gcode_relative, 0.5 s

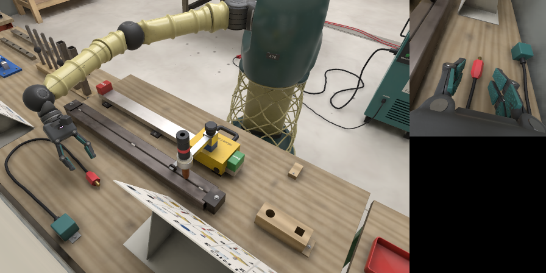R 989 -477 921, 29 65 -70, 91 -41 -1, 60. Base. Camera 1385 93 1611, -66 -24 -71, -35 94 1

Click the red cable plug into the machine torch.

G91 G1 X15.1 Y32.9 Z-34.8
